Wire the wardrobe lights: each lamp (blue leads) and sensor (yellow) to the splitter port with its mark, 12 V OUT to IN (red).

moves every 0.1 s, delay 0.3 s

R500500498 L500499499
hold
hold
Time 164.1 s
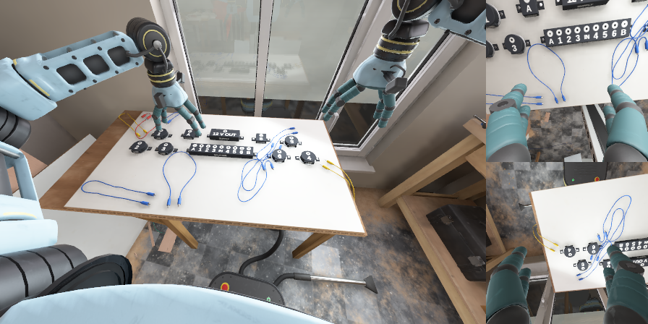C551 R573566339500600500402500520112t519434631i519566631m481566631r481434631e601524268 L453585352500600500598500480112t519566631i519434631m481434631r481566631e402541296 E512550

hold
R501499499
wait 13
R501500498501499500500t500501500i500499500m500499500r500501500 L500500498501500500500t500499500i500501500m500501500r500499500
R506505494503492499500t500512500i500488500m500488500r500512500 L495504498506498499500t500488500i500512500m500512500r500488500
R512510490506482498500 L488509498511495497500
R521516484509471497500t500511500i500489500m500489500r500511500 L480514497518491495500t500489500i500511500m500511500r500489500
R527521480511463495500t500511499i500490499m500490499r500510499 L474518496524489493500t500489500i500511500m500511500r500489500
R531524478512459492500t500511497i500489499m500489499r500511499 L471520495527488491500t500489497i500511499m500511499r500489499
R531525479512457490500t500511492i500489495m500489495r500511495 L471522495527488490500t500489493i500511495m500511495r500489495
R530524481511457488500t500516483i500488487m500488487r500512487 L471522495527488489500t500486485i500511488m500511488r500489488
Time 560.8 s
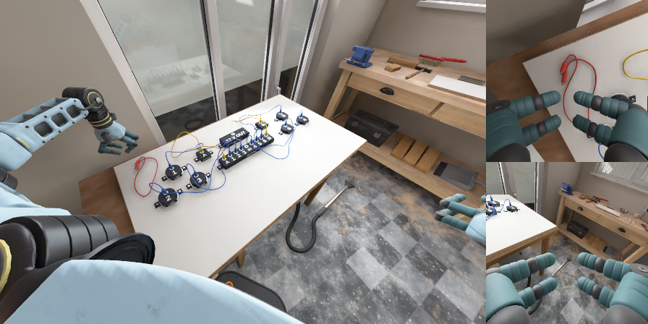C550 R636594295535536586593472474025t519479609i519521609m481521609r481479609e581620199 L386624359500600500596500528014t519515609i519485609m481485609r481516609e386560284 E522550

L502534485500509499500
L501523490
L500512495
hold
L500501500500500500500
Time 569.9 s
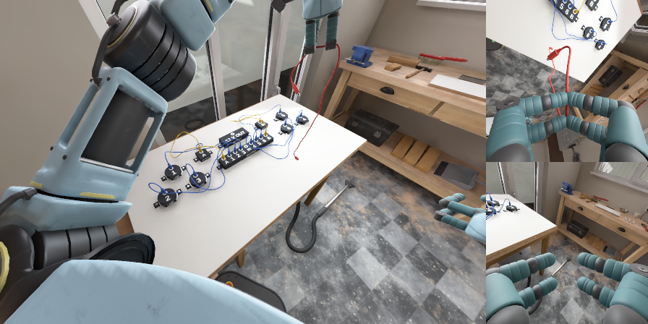C550 R635594295535537586593472474025t519479609i519521609m481521609r481479609e580620199 L548535358538590519526469592000t519505607i519495606m481494609r481505609e470525315 E522550

hold
hold
L497499499
L497498498
hold
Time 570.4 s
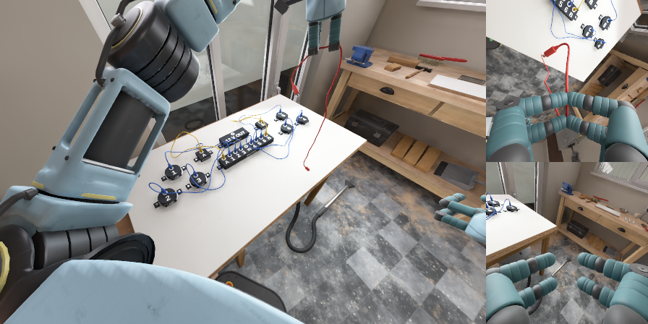C550 R635594295535536586593472474025t519479609i519521609m481521609r481479609e580620199 L549535358539590520526469591000t519505607i519495606m481494609r481505609e471525315 E522550

hold
L498500499
hold
hold
hold
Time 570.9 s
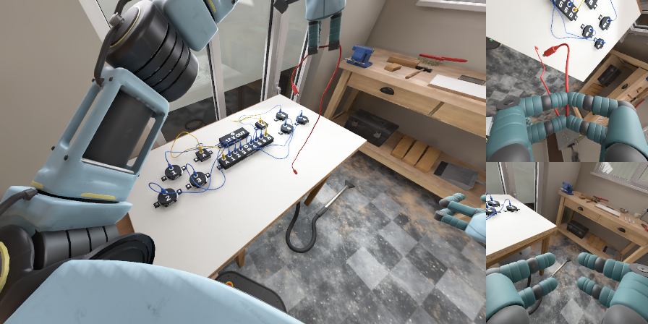C550 R635594295535536586593472474025t519479609i519521609m481521609r481479609e580620199 L549534358539590520526469591000t519505607i519495606m481494609r481505609e470525315 E522550

hold
hold
hold
hold
hold
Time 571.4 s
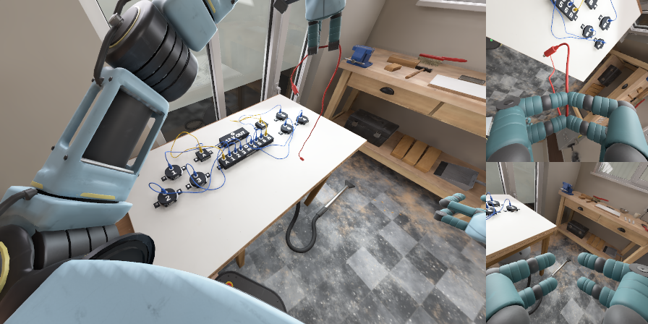C550 R635594295535536586593472474025t519479609i519521609m481521609r481479609e580620199 L549535358539590520526469591000t519505607i519495606m481494609r481505609e470525315 E522550

hold
hold
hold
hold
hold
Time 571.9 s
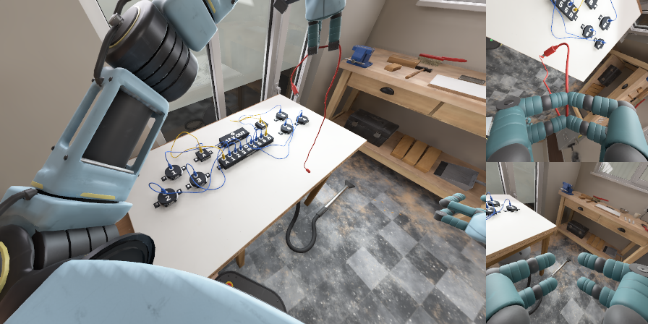C550 R635594295535536586593472474025t519479609i519521609m481521609r481479609e580620199 L549535358539590520526469591000t519505607i519495606m481494609r481505609e470525315 E522550

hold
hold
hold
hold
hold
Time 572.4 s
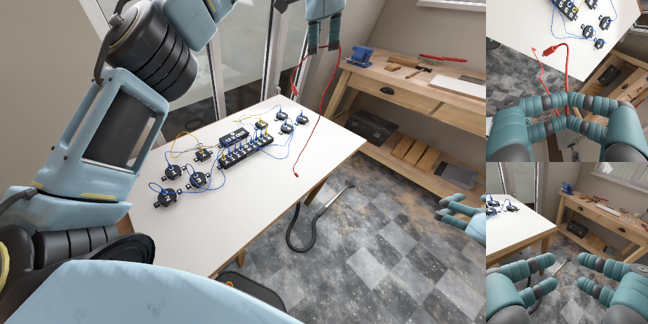C550 R635594295535536586593472474025t519479609i519521609m481521609r481479609e580620199 L549535358539590520526469591000t519505607i519495606m481494609r481505609e470525315 E522550

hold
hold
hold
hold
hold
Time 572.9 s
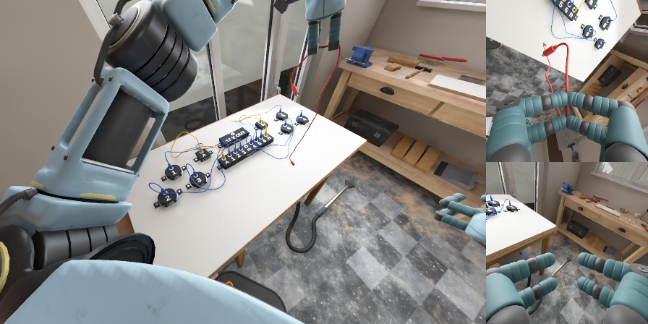C550 R635594295535536586593472474025t519479609i519521609m481521609r481479609e580620199 L549535358539590520526469591000t519505607i519495606m481494609r481505609e470525315 E522550

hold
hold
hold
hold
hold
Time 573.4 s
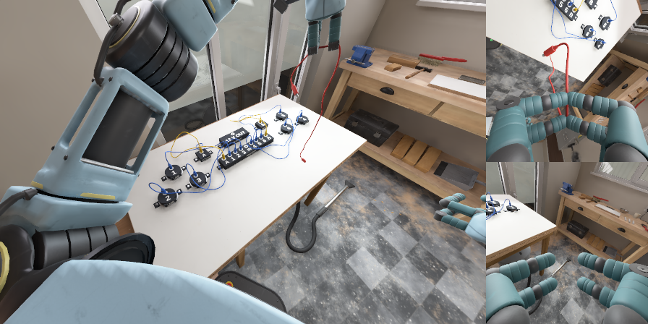C550 R635594295535536586593472474025t519479609i519521609m481521609r481479609e580620199 L549535358539590520526469591000t519505607i519495606m481494609r481505609e470525315 E522550

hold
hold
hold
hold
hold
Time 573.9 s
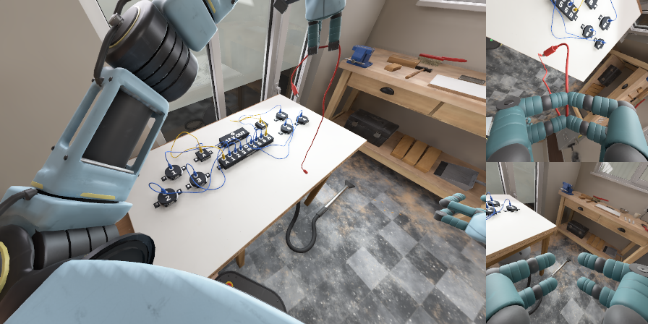C550 R635594295535536586593472474025t519479609i519521609m481521609r481479609e580620199 L549535358539590520526469591000t519505607i519495606m481494609r481505609e470525315 E522550

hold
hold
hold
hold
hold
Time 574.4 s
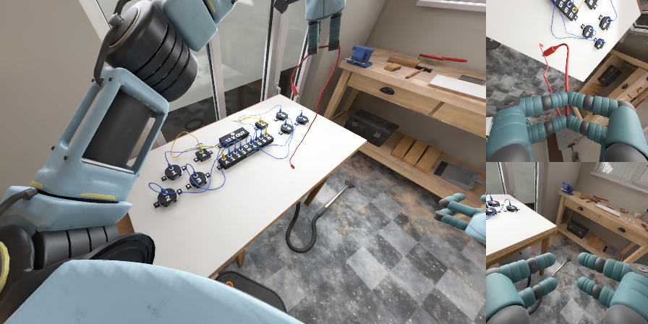C550 R635594295535536586593472474025t519479609i519521609m481521609r481479609e580620199 L549535358539590520526469591000t519505607i519495606m481494609r481505609e470525315 E522550

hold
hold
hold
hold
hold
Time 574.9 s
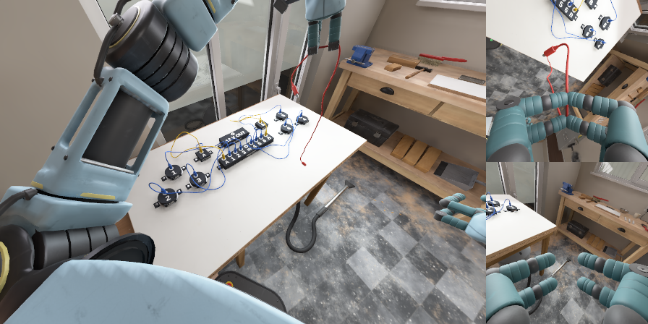C550 R635594295535536586593472474025t519479609i519521609m481521609r481479609e580620199 L549535358539590520526469591000t519505607i519495606m481494609r481505609e470525315 E522550

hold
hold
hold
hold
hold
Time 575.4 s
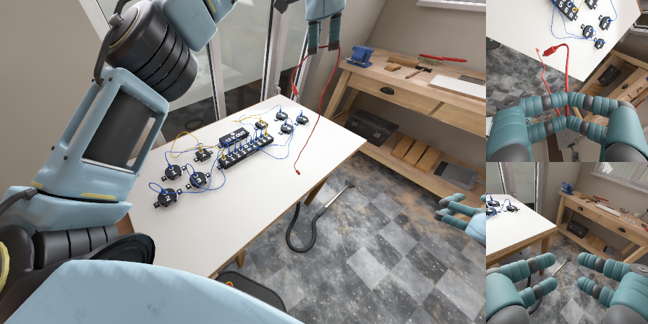C550 R635594295535536586593472474025t519479609i519521609m481521609r481479609e580620199 L549535358539590520526469591000t519505607i519495606m481494609r481505609e470525315 E522550

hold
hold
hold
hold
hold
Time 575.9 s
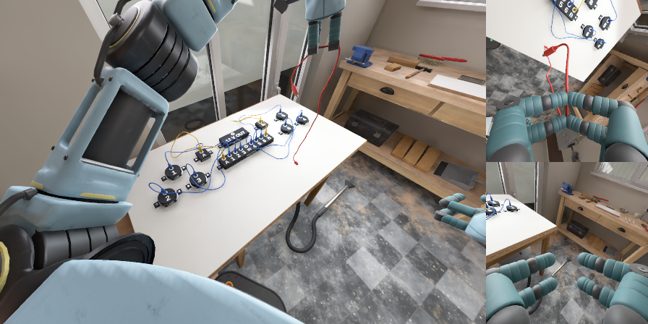C550 R635594295535536586593472474025t519479609i519521609m481521609r481479609e580620199 L549535358539590520526469591000t519505607i519495606m481494609r481505609e470525315 E522550

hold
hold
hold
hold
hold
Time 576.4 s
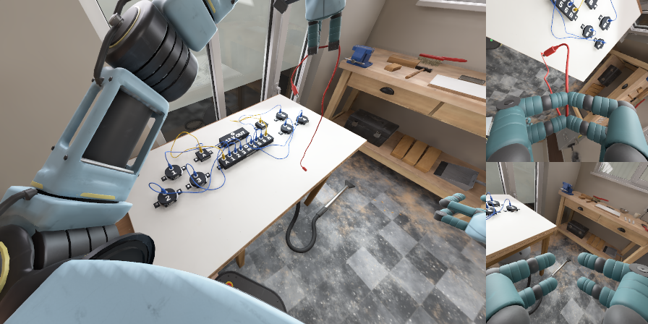C550 R635594295535536586593472474025t519479609i519521609m481521609r481479609e580620199 L549535358539590520526469591000t519505607i519495606m481494609r481505609e470525315 E522550

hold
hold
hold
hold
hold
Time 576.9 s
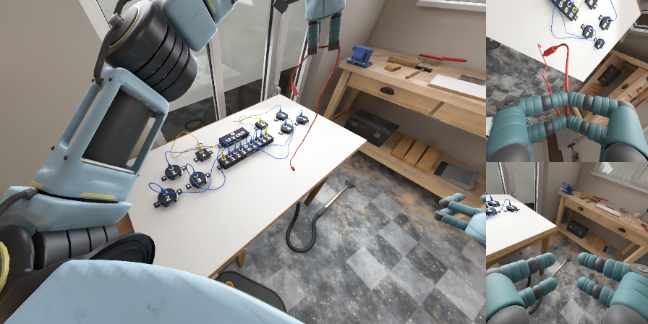C550 R635594295535536586593472474025t519479609i519521609m481521609r481479609e580620199 L549535358539590520526469591000t519505607i519495606m481494609r481505609e470525315 E522550

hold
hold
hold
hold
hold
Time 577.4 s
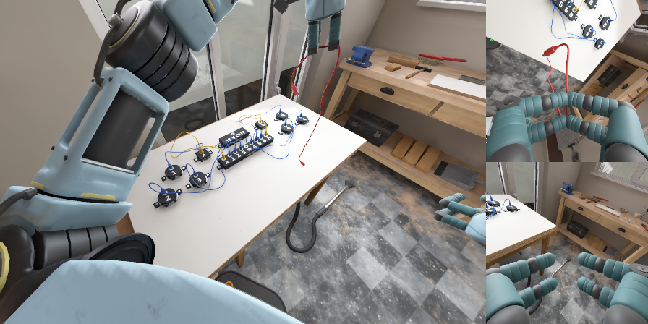C550 R635594295535536586593472474025t519479609i519521609m481521609r481479609e580620199 L549535358539590520526469591000t519505607i519495606m481494609r481505609e470525315 E522550

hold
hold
L497511500498500502500
L496524500497500505500
L495539501496500509500
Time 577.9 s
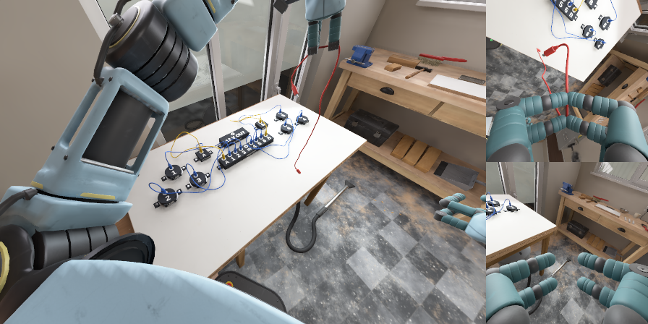C550 R635594295535536586593472474025t519479609i519521609m481521609r481479609e580620199 L549535358539590520526469591000t519505607i519495606m481494609r481505609e470525315 E522550

L493549501496500512500
L491555500495500513500
L488556498495500512500
L481553495495500510500
L474550490496500508500
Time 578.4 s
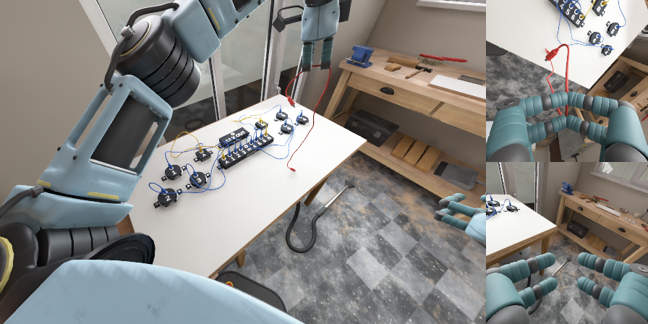C550 R635594295535536586593472474025t519479609i519521609m481521609r481479609e580620199 L547549358528595516529476593000t519505607i519495606m481494609r481505609e470531318 E522550

L468547487497500506500
L466545485497500505500
L465545484496500505500
L466545484496500505500
L466545484496500505500
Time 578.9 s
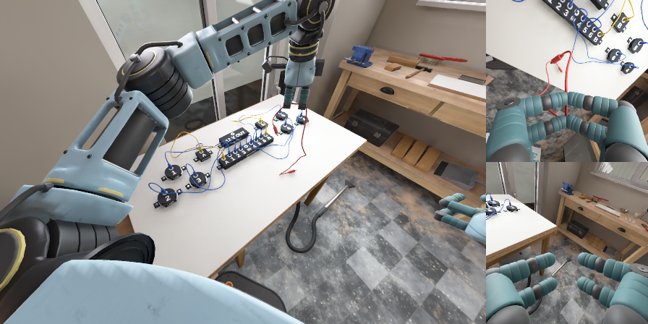C550 R635594295535536586593472474025t519479609i519521609m481521609r481479609e580620199 L539570355516598510531485594000t519505607i519495606m481494609r481505609e462539323 E522550

L466545485496500504500
L465545485497500504500
L465544485497500504500
L465544485497500505500
L466545485496500505500
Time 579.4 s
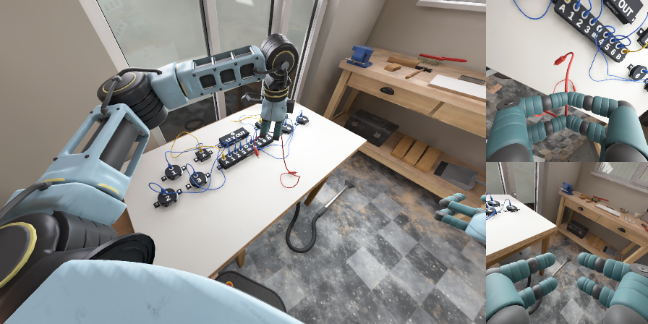C550 R635594295535536586593472474025t519479609i519521609m481521609r481479609e580620199 L524591348509599506532491594000t519505607i519495606m481494609r481505609e446549326 E522550

L468545482496500505500
L470544478497500504500
L476542470
L483540463
L488538458
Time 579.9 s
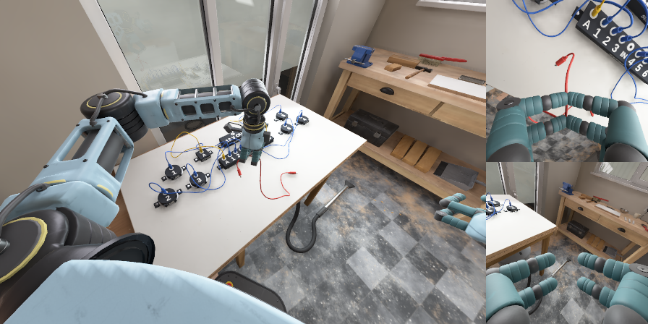C550 R635594295535536586593472474025t519479609i519521609m481521609r481479609e580620199 L509611341502600502532498595000t519505607i519495606m481494609r481504609e433558324 E522550

L490536456e493513496
L490536456e497511497
L490535457499500500500e498513497
L491529464
L493522473
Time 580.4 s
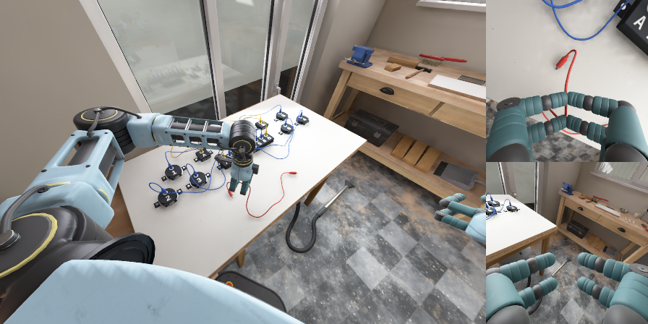C550 R635594295535536586593472474025t519479609i519521609m481521609r481479609e580620199 L502629325500600501532499595000t519505607i519495606m481494609r481504609e425565322 E522550

L496512485
hold
hold
hold
hold
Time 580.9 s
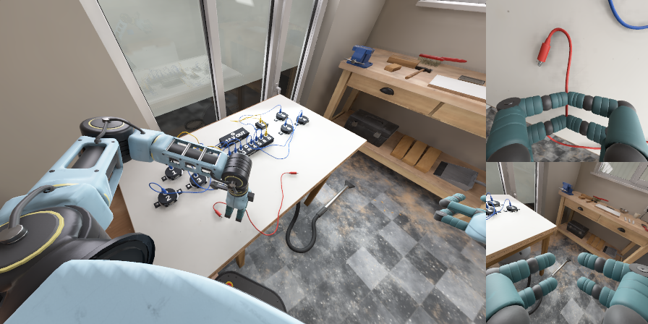C550 R635594295535536586593472474025t519479609i519521609m481521609r481479609e580620199 L499641310500600500532500595000t519505607i519495606m481494609r481504609e424570320 E522550

hold
L500501501
hold
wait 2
L496507505
L492513509
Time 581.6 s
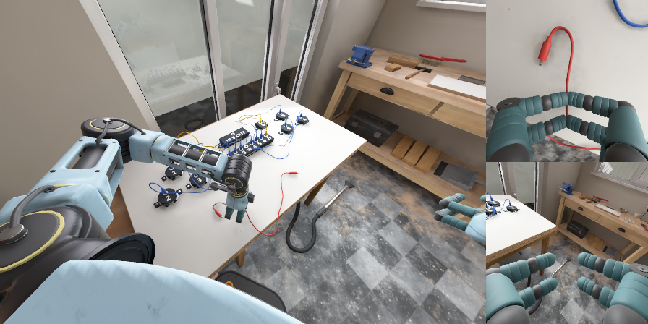C550 R635594295535536586593472474025t519479609i519521609m481521609r481479609e580620199 L499641310500600500532500595000t519505607i519495606m481494609r481504609e424570320 E522550

L489518512
L489517512i500514487
L492512509t500495495i500508492m500513488r500488488
Lt500506500i500496499m500498496r500503496
Lt500512502i500486503m500488500r500514500
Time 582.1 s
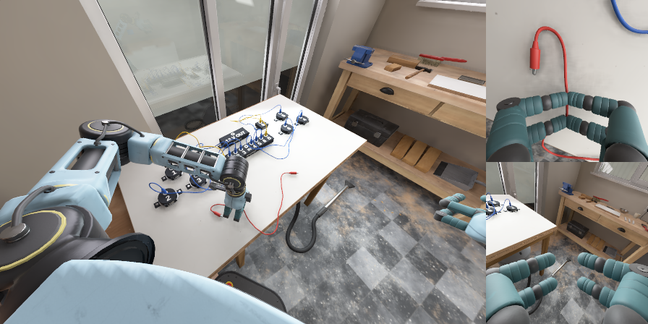C550 R635594295535536586593472474025t519479609i519521609m481521609r481479609e580620199 L496646314500600500532500595000t519505607i519495606m481494609r481504609e422571319 E522550

Lt500513503i500485504m500485501r500516501
Lt500510502m500488502
Lt500505501m500494501r500506501
hold
L500499500t500502500i500498500m500499500r500501500
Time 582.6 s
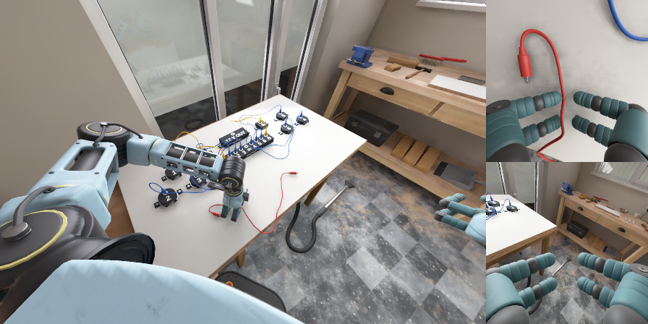C550 R635594295535536586593472474025t519479609i519521609m481521609r481479609e580620199 L495648315500600500532500595020t519518609i519482609m481482609r481518609e421571319 E522550

L500493500t500501500m500499500
L500485500
L499474501
L499465501
L499458501
L499458500
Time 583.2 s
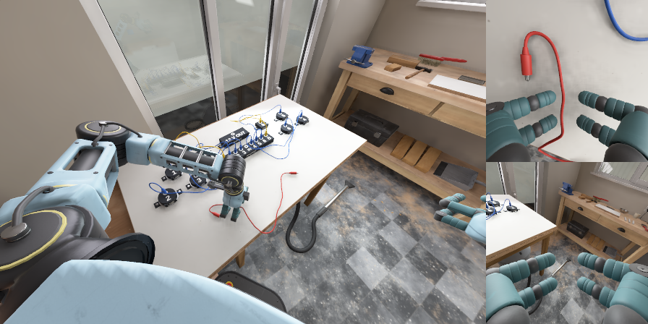C550 R635594295535536586593472474025t519479609i519521609m481521609r481479609e580620199 L495645315500600500532500595026t519521609i519479609m481479609r481521609e421571319 E522550

L499470500
L499485500
hold
hold
hold
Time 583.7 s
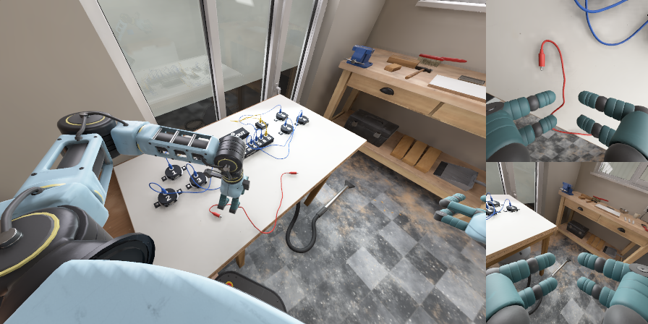C550 R635594295535536586593472474025t519479609i519521609m481521609r481479609e580620199 L495628315500600501532499595026t519521609i519479609m481479609r481521609e419564319 E522550

L499488500e503491502
L499473501
L499454501
L500442501
L499436500
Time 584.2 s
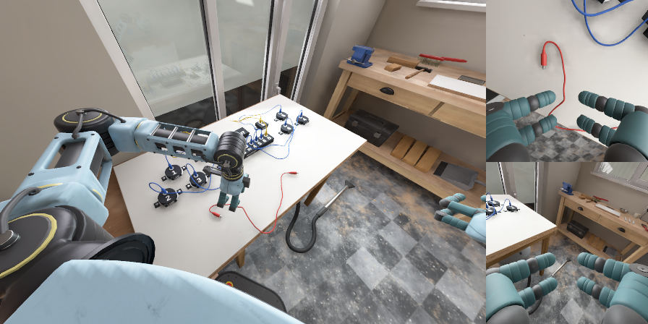C550 R635594295535536586593472474025t519479609i519521609m481521609r481479609e580620199 L495625315500600500532500595026t519521609i519479609m481479609r481521609e419563319 E522550

L499436500
L499446500
L499459501
L499477500
hold
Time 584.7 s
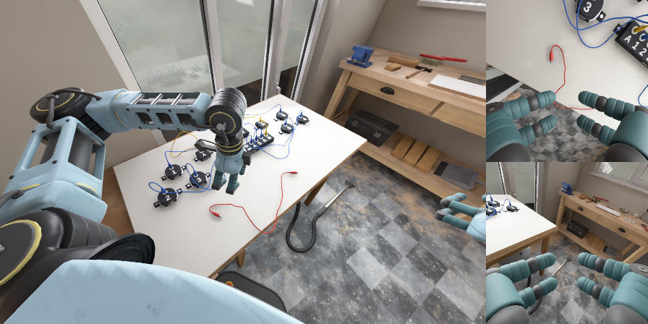C550 R635593295535536586593472474025t519479609i519521609m481521609r481479609e581620199 L495596315501600501532499595026t519521609i519479609m481479609r481521609e419551319 E522550

L499498500
L499500501
hold
hold
L501501499499500499500
L505503494496501497500
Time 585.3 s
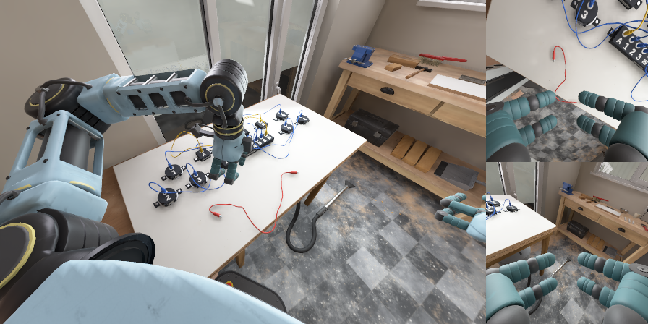C550 R635593295535536586593472474025t519479609i519521609m481521609r481479609e581620199 L495590315500600500532500595026t519521609i519479609m481479609r481521609e420549319 E522550

L510505486491502494500
L517506478485502489500
L523505470480502485500
Re500499500 L529502464474502481500e500524501
L534496459469500476500e499530499
L538487458465497473500e496537497
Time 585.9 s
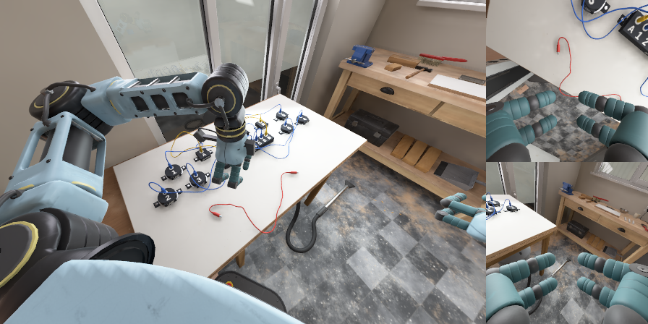C550 R635593295535536586593472474025t519479609i519521609m481521609r481479609e581620199 L500592309509599488534508593026t519521609i519479609m481479609r481521609e420552320 E522550

L540476461461493469500e495540493
L541465469457489467500e493542490
L540455483454483466500e490544485
L536448503452476467500e489543481
L530448527450470468500e486544475
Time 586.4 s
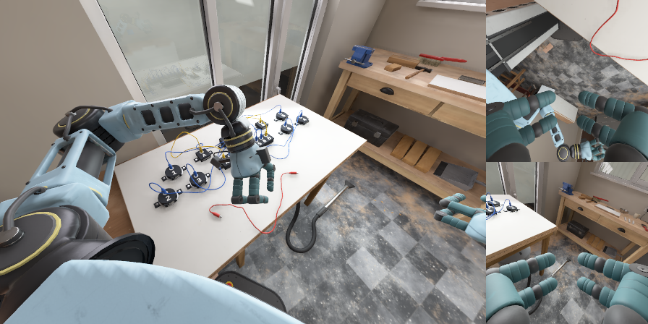C550 R635594295535536586593472474025t519479609i519521609m481521609r481479609e580620199 L516589291539577450540535585026t519521609i519479609m481479609r481521609e419565319 E522550

L521455553449463472500e483543470
L511468576448458476500
L498482594445454482500
L482492606437452486500
L463502611426453487500
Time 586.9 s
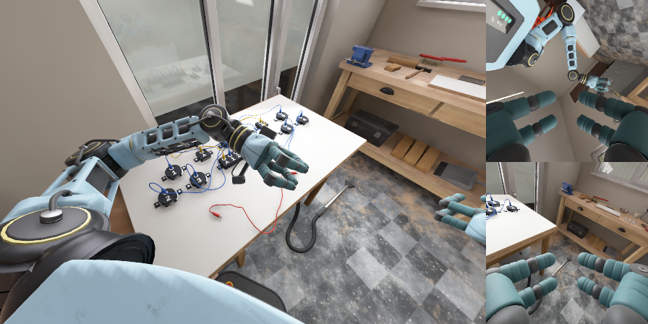C550 R635594295535536586593472474025t519479609i519521609m481521609r481479609e580620199 L533564298586497448537572558026t519521609i519479609m481479609r481521609e413586308 E522550

L444516609420455487500
L425533602422457487500e488527453
L411547588429458488500e491523455
L403558569437460491500e493520456
L402562547444463494500e494515459
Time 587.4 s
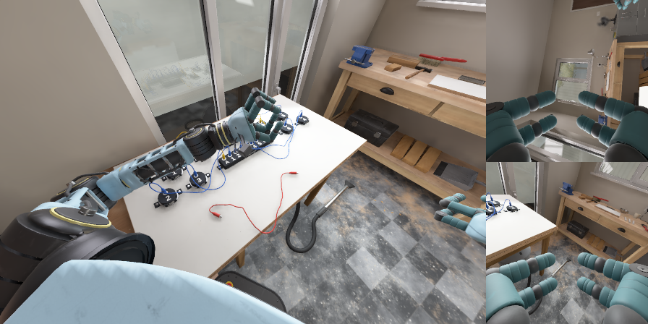C550 R635594295535536586593472474025t519479609i519521609m481521609r481479609e580620199 L523560341591468528533594498026t519521609i519479609m481479609r481521609e406596294 E522550

L406562526449468495500e495511462
L414559507454472496500e495508465
L425553494460476498500e495505470
L436544486466480499500
L448535482471484499500
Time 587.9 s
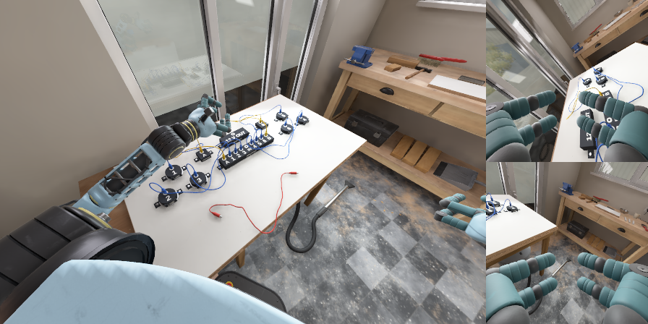C550 R635594295535536586593472474025t519479609i519521609m481521609r481479609e580620199 L478587371552521583565554446026t519521609i519479609m481479609r481521609e400602272 E522550

L459527482477487500500
L471519485483491500500
L482511491489494500500
L491506496
hold
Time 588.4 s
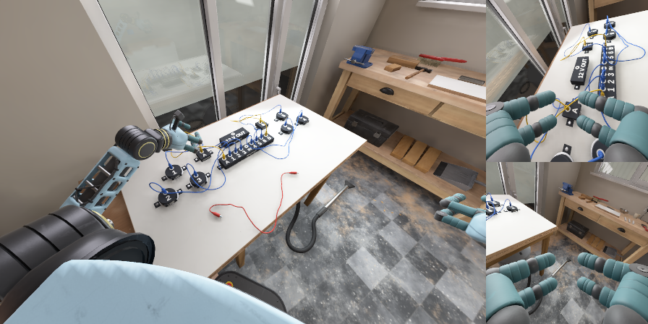C550 R635594295535536586593472474025t519479609i519521609m481521609r481479609e581620199 L454603365533555577579528445026t519521609i519479609m481479609r481521609e398602263 E522550

hold
hold
hold
B501498507
B502495520
